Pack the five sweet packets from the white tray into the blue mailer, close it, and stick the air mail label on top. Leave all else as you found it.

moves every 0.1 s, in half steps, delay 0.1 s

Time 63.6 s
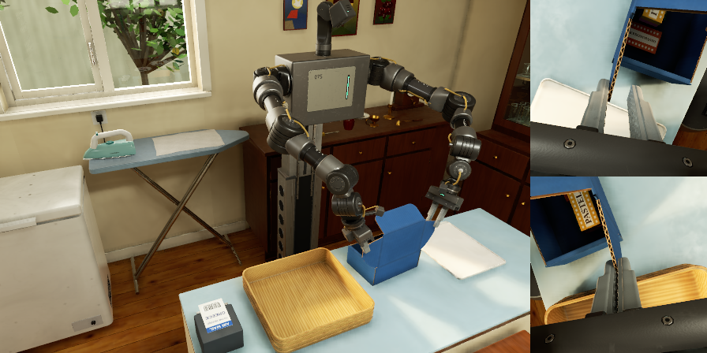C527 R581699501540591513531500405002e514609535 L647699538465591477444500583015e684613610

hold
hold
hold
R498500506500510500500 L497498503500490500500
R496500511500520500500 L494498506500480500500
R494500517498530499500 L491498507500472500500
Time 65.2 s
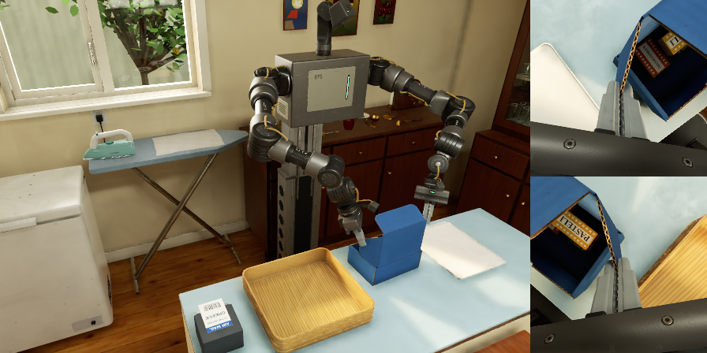C527 R580699510540591488471500404002e496616535 L643699540484591461408501539002e687619616

R508500518500538500500 L486500497499464502500
R509500516500538500500 L487500495499464502500
R510500514500536500500 L487500495500466500500
R512500515500536500500 L484500496500466500500
R512500515498536499500 L484500498497464501500
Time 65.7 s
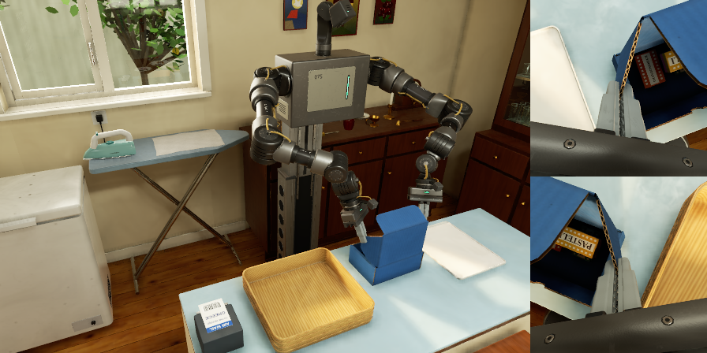C527 R582699514535591476444500417002e499619536 L640699539495591458401500512002e684621613

R512502515498536499500 L484500498497464501500
R514502514498536499500 L483502500496466501500
R514502514496536499500 L482502502494466500500
R512504515495536496500 L480504503492466499500
R510506519493536495500 L480506503490468499500
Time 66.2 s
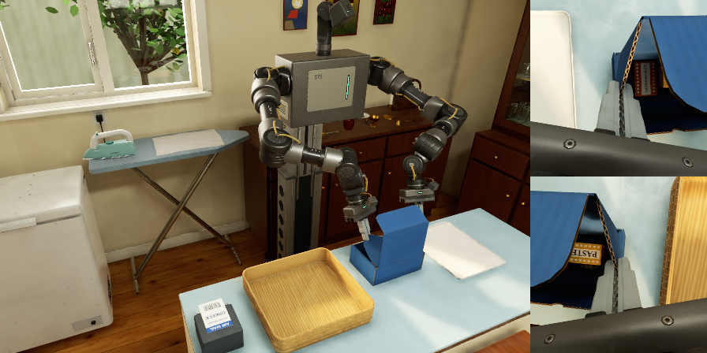C527 R585699517527590465421499438002e506622537 L636700539508590456402501482002e677624608

R510506519489534494500 L481508506486472497500
R505512521484528492500 L483514513479478494500
R503516522479522488500 L483520517473482492500
R498522525473514486500 L484522520469488491500e495532515
R496524524469510485500 L487524519470492489500
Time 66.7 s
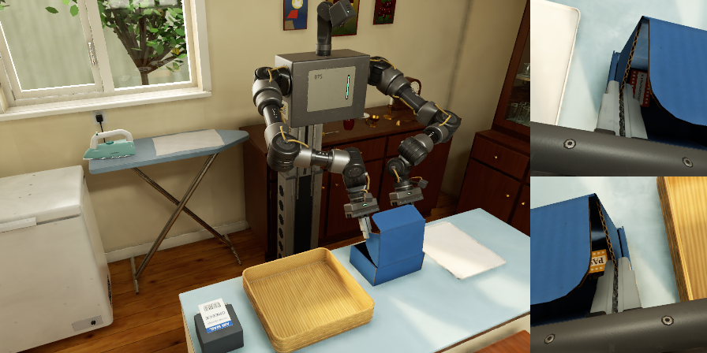C527 R587701521522583449408500460002e512628540 L632702540522582447408500461002e671631606

R494526523467504486500 L489526519468496489500
R494526521467502486500 L489528519468500489500
R494528521467500486500 L493528521470500489500
R494530517469500487500 L494528517471500487500
R493526513472500490500 L496526516474502489500
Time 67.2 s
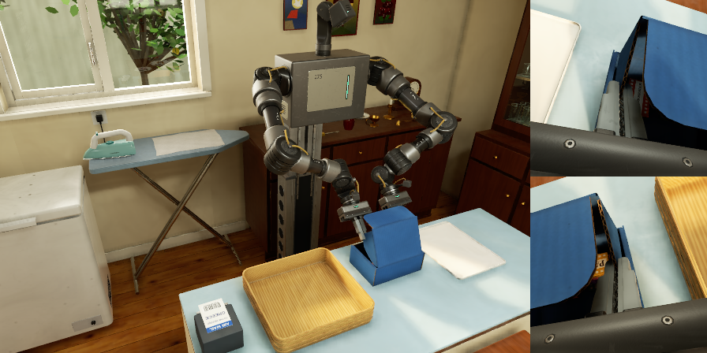C527 R586707527529563428407502464002e513631542 L629708545532562429409498458002e669631605

R493522508477500492500 L497520509480502491500
R496514505487500495500 L498512506489502496500
L499506504
hold
hold
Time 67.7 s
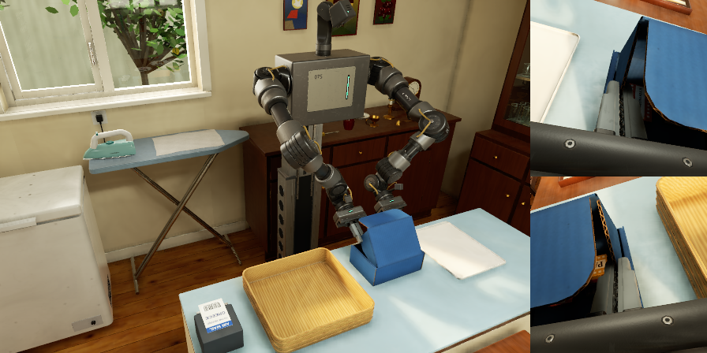C527 R585711529533549419407502464002e526627543 L628712547535548420409498459002e659627597

hold
L499500502501500503522
hold
hold
L500500500500498500500
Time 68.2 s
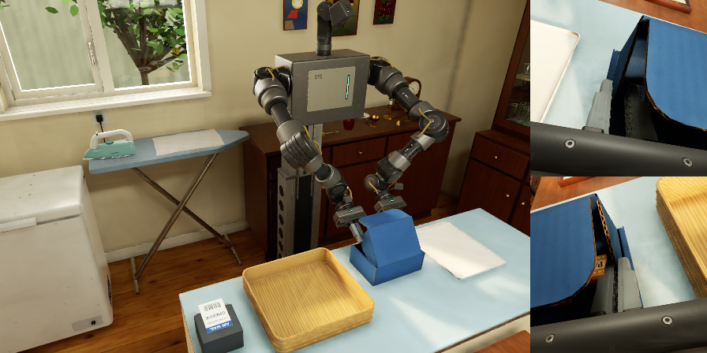C527 R585712529533548419407502464002e526627543 L628712547535549420409498459023e659627597

hold
hold
L499498504504504501500
L495496513511508504500
L492492523521514506500
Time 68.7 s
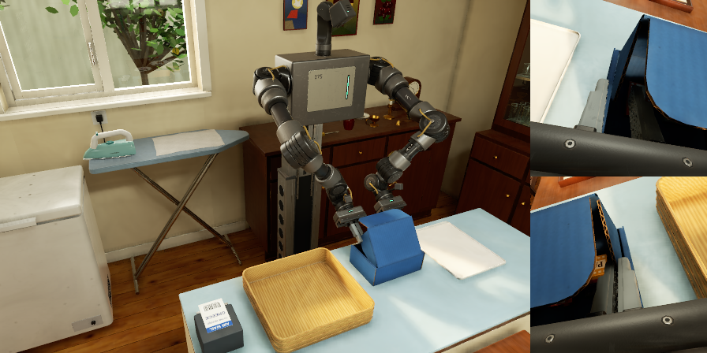C527 R585712529533548419407502464002e526627543 L628712548534550420409498459024e660627597

L489492532529518508500
L490490539533520510500
L489490543536520511500
L501478545535520508500
L526454547531518507500
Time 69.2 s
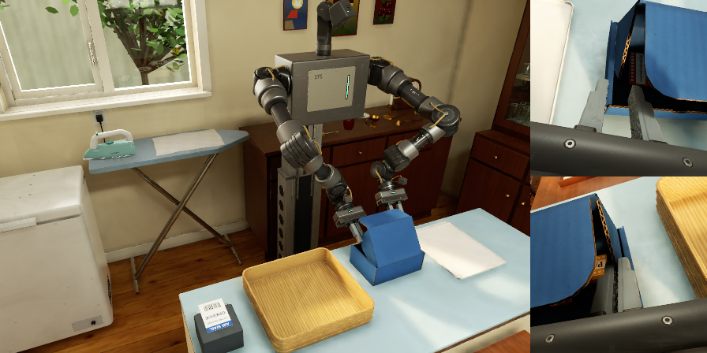C527 R585712529533548419407502464002e526627543 L626710556519571432404500473024e671623603

L543432541524518504509
L546418527518524504500
L532420505512532502520
L516430485508538501500
L503440473504540499513
